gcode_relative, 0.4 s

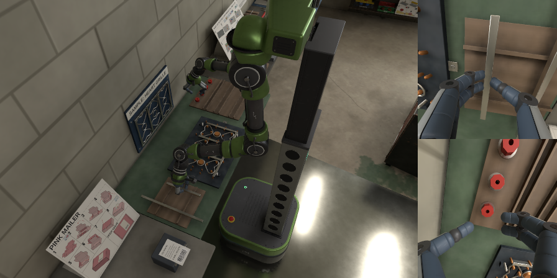R 571 -291 874, -6 -2 -100, -92 -39 6, 42, tips 0 -30 129, 12 29 131, -12 29 131. L 336 349 851, 0 -8 -100, -3 100 -8, 6, tips 0 12 144, 12 -11 146, -12 -11 146. Base. Camera -174 1029 2211, 29 -58 -76, -91 -42 -4

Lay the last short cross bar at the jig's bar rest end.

T2 G91 G1 X-0.2 Y-81.0 Z10.8 A-0.3 B0.0 C-0.9 S0.0
